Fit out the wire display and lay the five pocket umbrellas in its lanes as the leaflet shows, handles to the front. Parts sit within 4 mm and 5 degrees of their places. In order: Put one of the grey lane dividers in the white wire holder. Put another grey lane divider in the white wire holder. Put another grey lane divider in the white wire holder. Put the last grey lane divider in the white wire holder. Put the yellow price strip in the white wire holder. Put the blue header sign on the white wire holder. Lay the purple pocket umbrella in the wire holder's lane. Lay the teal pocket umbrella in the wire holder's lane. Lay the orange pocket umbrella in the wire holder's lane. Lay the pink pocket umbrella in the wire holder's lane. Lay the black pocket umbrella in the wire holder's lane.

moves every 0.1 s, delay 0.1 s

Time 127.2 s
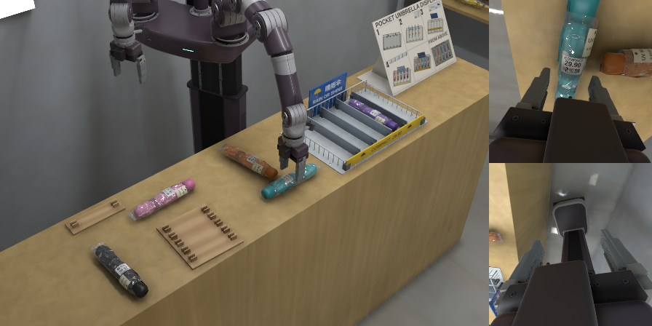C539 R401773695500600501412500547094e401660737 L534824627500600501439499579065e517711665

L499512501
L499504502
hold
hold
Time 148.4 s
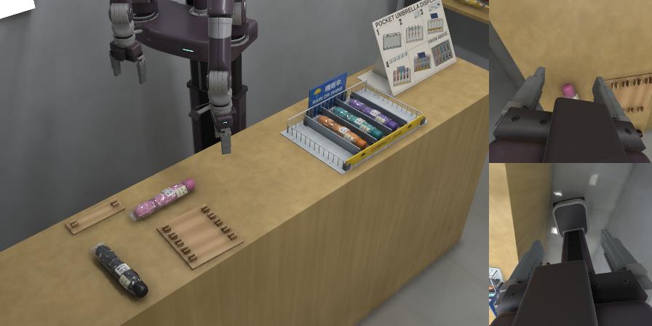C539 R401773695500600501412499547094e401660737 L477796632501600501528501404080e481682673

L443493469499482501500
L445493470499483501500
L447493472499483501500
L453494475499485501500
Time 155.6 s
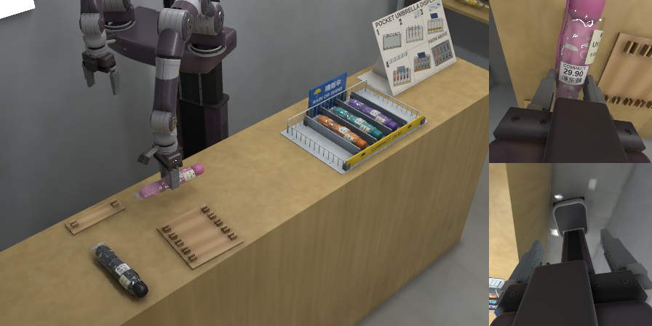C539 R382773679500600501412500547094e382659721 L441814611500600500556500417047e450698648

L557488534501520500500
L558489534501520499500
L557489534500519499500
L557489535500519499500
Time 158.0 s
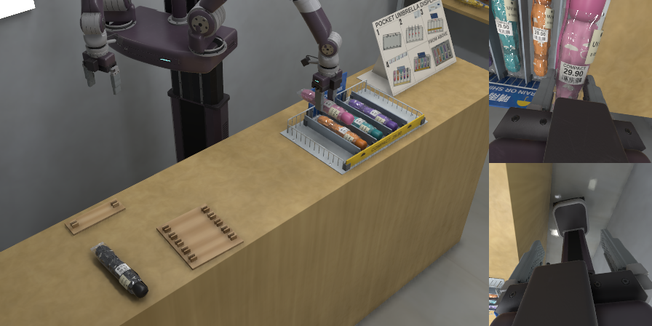C539 R382773679500600501412500547094e382660721 L565793680500600500423500436047e523682695

hold
hold
L499499500
L499499499
L498499498
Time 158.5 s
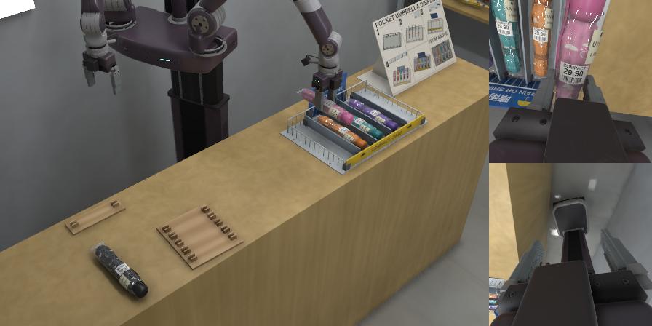C539 R382772679500600501412499547094e382660721 L565793680500600500423500437047e523682695

hold
hold
hold
L500508499
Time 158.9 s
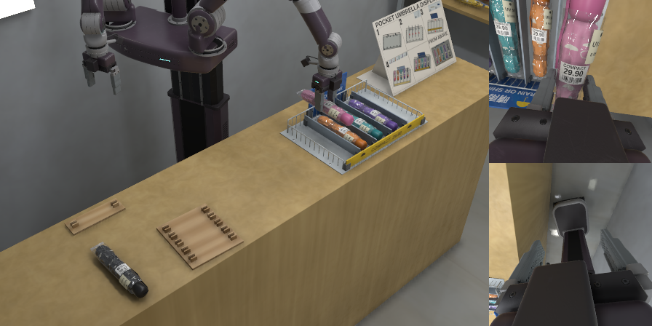C539 R382773679500600501412499547094e382660721 L564793680500600500423500437047e523682694

L501519498
L502528497
L502534497
L501535499
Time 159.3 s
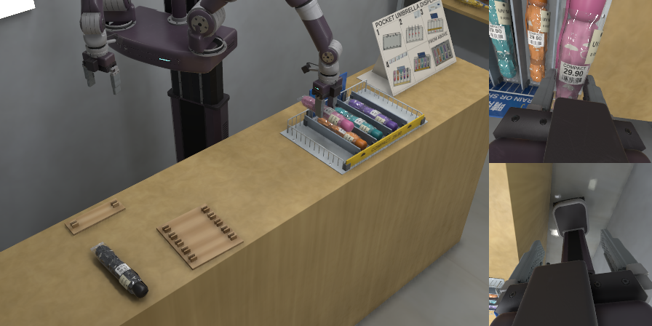C539 R382772679500600501412500547094e382660721 L565801679500600500423500436047e526688693

L500534500
L499532500
L499532501
L499526501
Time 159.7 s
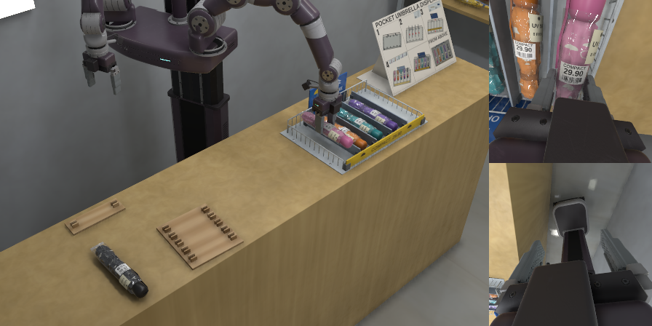C539 R382772679500600501412500547094e382660721 L566816678499600500423500436047e531700691

L498519501
L498509501
hold
hold
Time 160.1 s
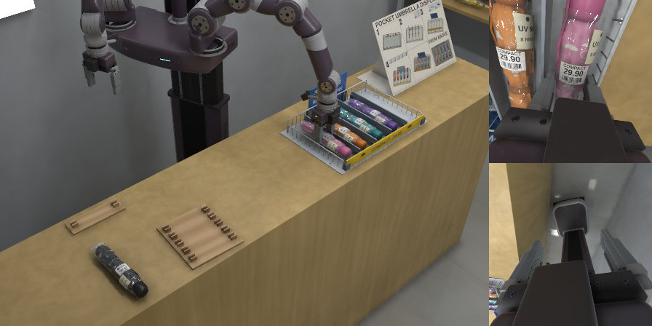C539 R382772679500600501412499547094e382660721 L566826678500600500423500436047e533708690

L499498500
hold
L500501501
L500505501
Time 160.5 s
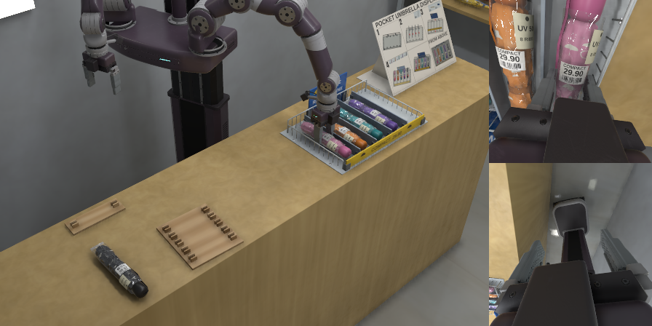C539 R382773679500600501412499547094e382660721 L566826678500600500423500436047e533708690

L500506501
L500505501
L500503501
hold
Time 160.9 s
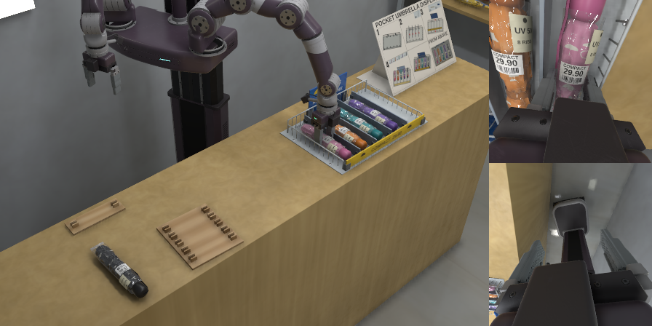C539 R382772679500600501412499547094e382660721 L566828678500600500423500437047e534710690

L498501501501500501510
L498501501501500501506
hold
hold
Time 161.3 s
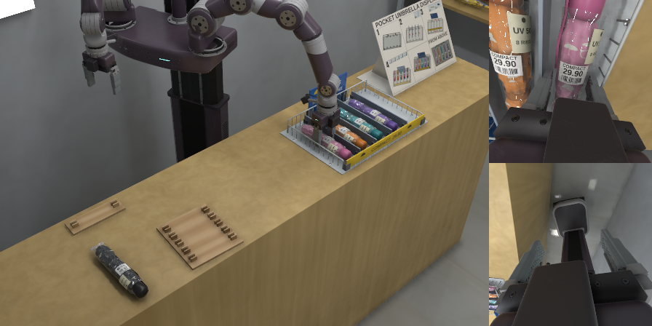C539 R382773679500600501412499547094e382660720 L566829678500600500423500437053e534711690

hold
hold
L499499500
L499497500
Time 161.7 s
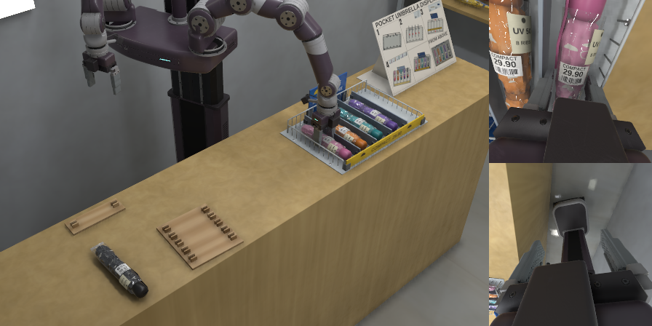C539 R382773679500600501412499547094e382660721 L566829678499600500423500437053e534711690

L499486500
L499473500
L497461499
L492456495
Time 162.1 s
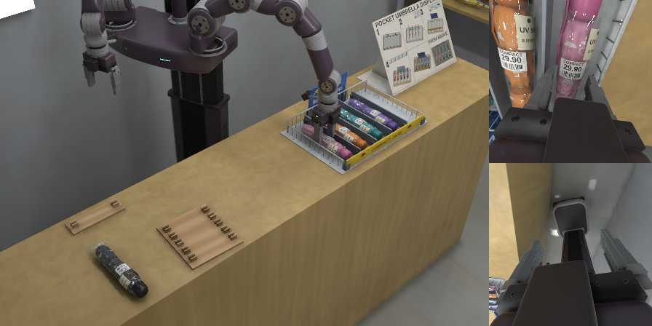C539 R382773679500600501412499547094e382660721 L566823678500600500423500437053e533706690

L480461485500499500500
L467472475500499500527
L457482466
L451489461
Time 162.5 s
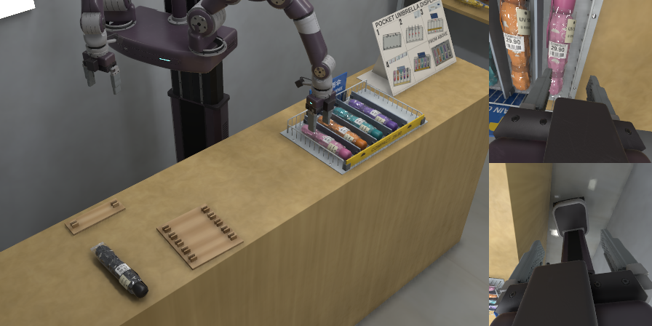C539 R382772679500600501412499547094e382660721 L558808672501600500423501436074e525691687

L449491459
L447492459
L448492459499499501500
L447492459
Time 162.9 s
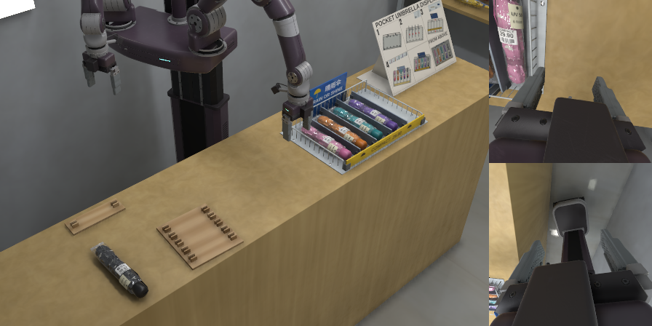C539 R382773678500600501412499547094e382660720 L537804655501600501423501436080e511685676

L448492460
L448492460
L448491459
L447491459499499501500
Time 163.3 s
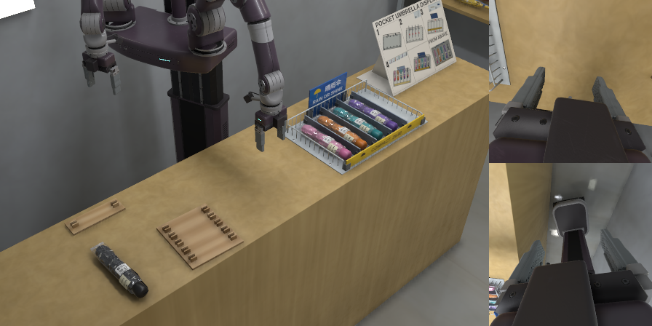C539 R382773678500600501412499547094e382660721 L515801638501600501424501435080e497682666

L447492460
L447492460
L448492460
L448491460499499501500
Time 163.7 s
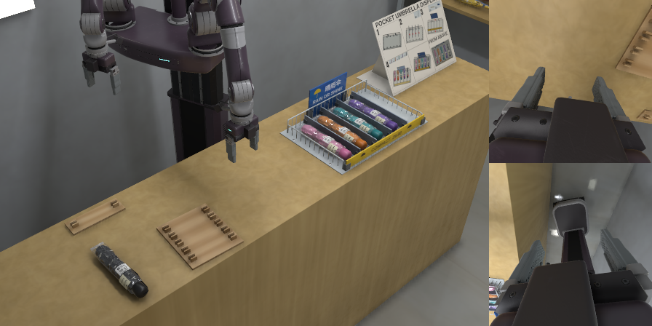C539 R382773678500600501412499547094e382660721 L492797621501600501425502434080e481682658

L448491460
L449492460
L450492462
L454493466499499501500
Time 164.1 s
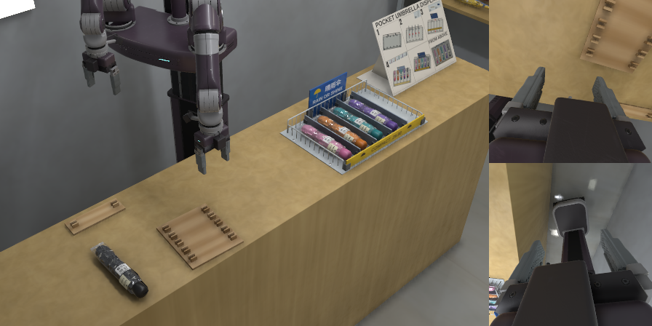C539 R382773678500600501412499547094e382660721 L471794603501600501425501434080e468686651

L465494474
L476496483
L487497492
hold
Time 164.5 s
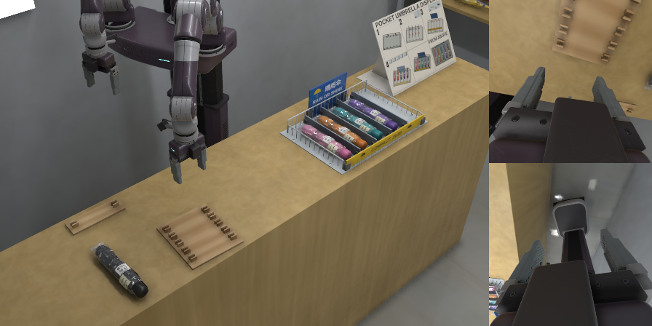C539 R382773678500600501412499547094e382660721 L455792592501600501426501433080e460692646

hold
hold
hold
hold
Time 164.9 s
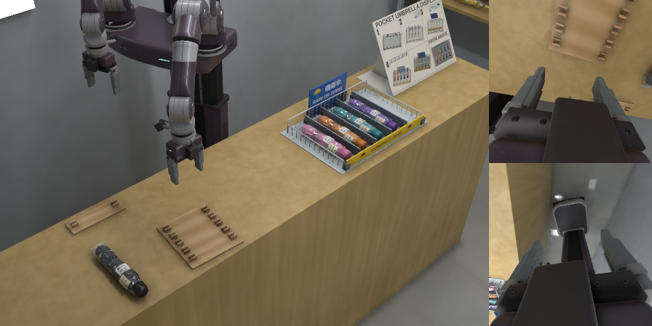C539 R382773678500600501412499547094e382660721 L454792591500600501426500433080e459692646

hold
L500498502
hold
hold
hold
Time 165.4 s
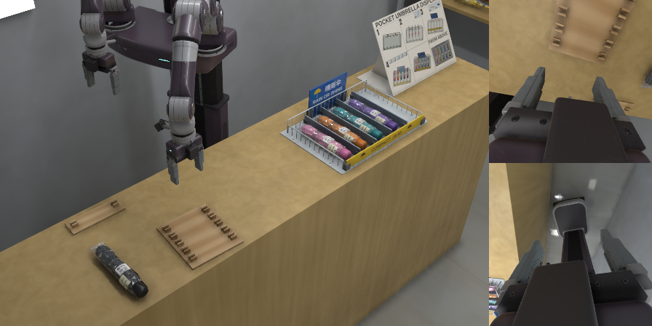C539 R382773678500600501412499547094e382660721 L454791591500600500426500433080e460692646

hold
L499499502 B503499500
B510496500
B519492500
B529488500
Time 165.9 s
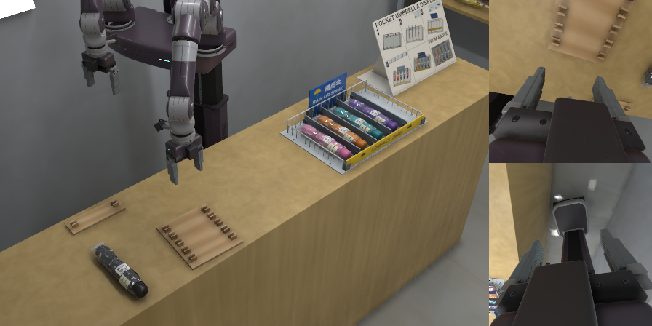C539 R381772678500600501412499547094e381660719 L454791590500600500426500433080e458692645

B538484500
B546481500
B552479500
B557477500
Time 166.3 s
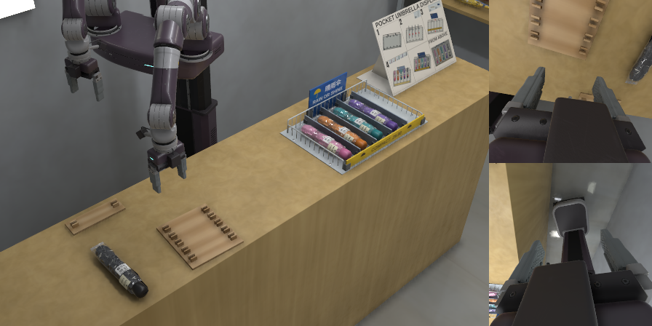C539 R368772667500600501412500547094e368660709 L440791580500600500426500433080e445692634

B558476500
B557476499
B557476499
B553478500
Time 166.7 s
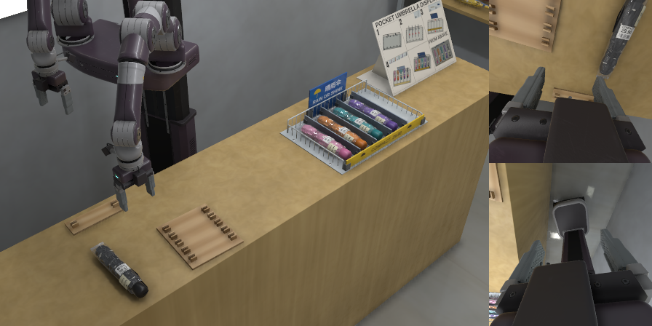C539 R346773649500600501412499547094e347660692 L419792562500600501426500433080e424692617

B547481500
B540484500
B532487500
B523491500
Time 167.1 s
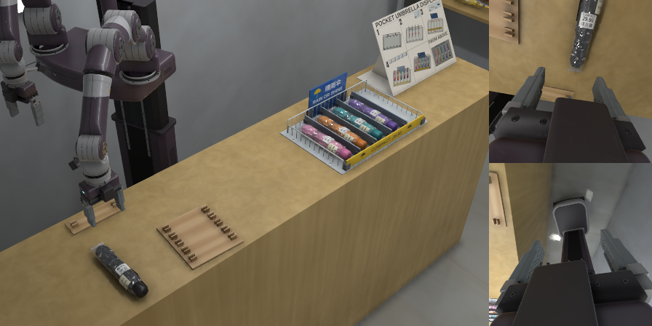C539 R329773635500600501412500547094e330659678 L401792548500600501426501433080e407692603

B512495500
hold
hold
hold
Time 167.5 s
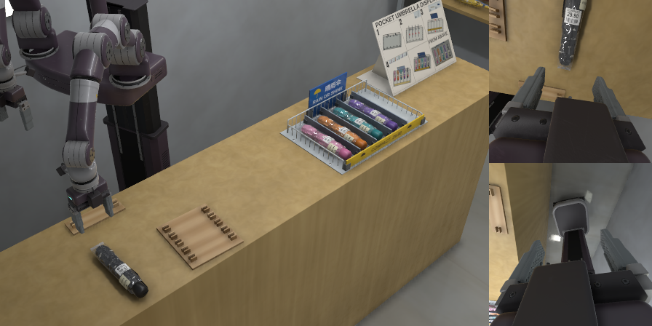C539 R323773631500600501412500547094e325659674 L396792544500600501426501433080e402692599

hold
hold
hold
hold
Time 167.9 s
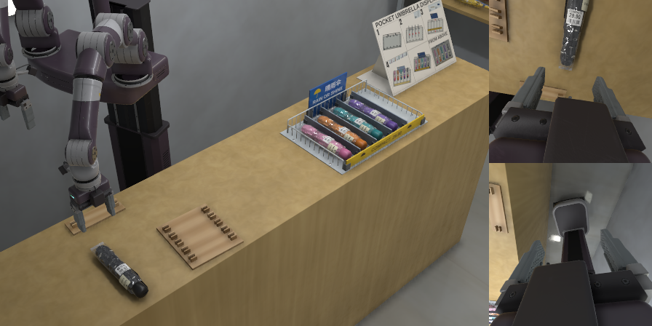C539 R324773631500600501412499547094e325660673 L397792544500600501426500433080e402692599

hold
hold
hold
L504508497500500500492
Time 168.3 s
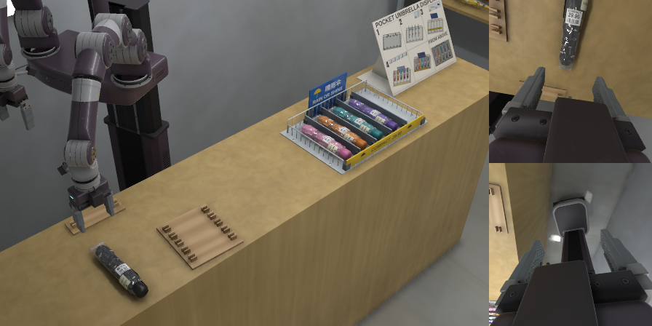C539 R324773631500600501412499547094e325659674 L396791544500600500426500433080e402692599

L510518492500501500500
L516527487
L520532484499501500500
L519535486499502500500
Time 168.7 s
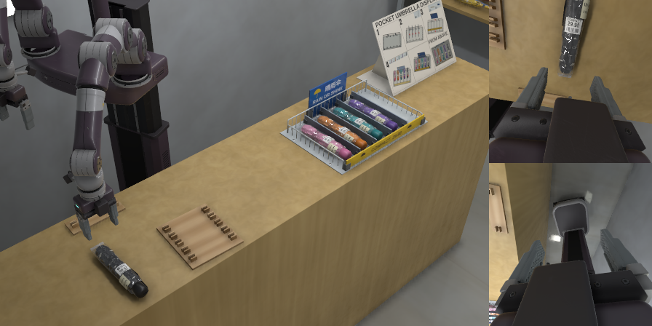C539 R324773631500600501412500547094e325660673 L400799540500600501425500434072e404699595

L515533490
L510531494
L506529496
L503529498
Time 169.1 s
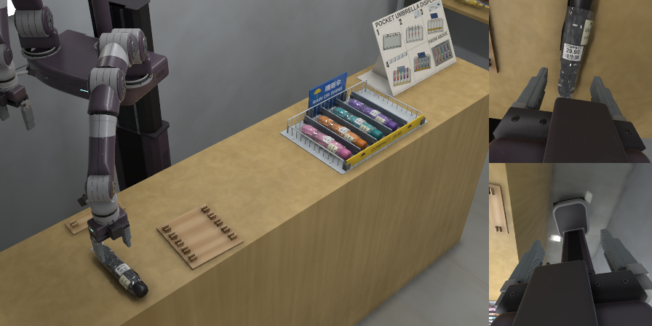C539 R324773631500600501412499547094e325659674 L407814535499600501424500435072e408715590

L501528500
L500525501
L499520501
L499512501
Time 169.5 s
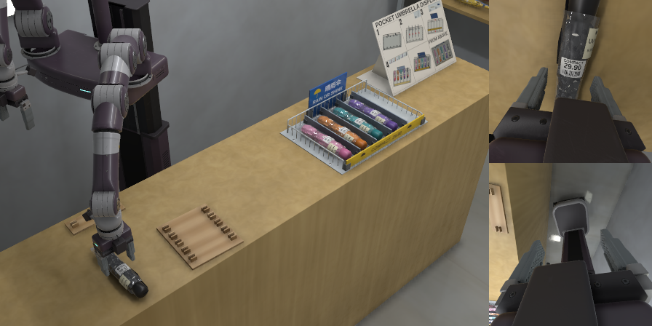C539 R324773631500600501412500547094e325659674 L408826534500600501424500435072e408727589

hold
L500500502
hold
hold
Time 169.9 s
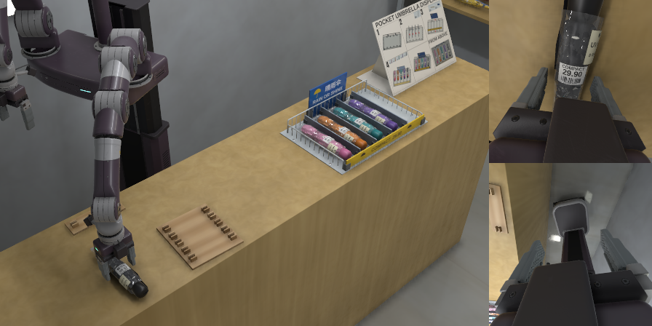C539 R324773631500600501412499547094e325659674 L408830534500600500424500435072e408730589

L499498501500500500460
L499498501500500500460
L500499501500500500460
L500499501500500500490
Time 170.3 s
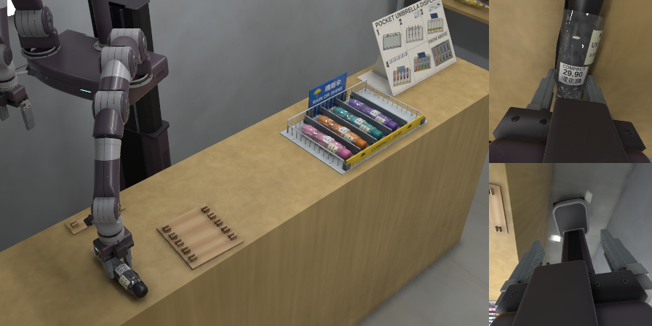C539 R324773631500600501412499547094e325660674 L408830534500600500424500435047e408730589

L500499501500500500490
L500499502500500500490
hold
hold
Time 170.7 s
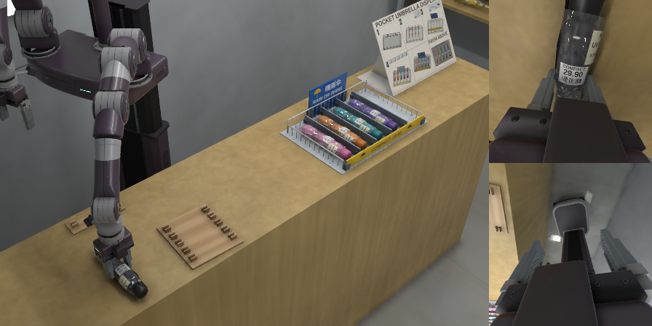C539 R324773631500600501412499547094e325660673 L408830534500600500424500435047e408730589

hold
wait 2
L500486502
L502472503
L508462509
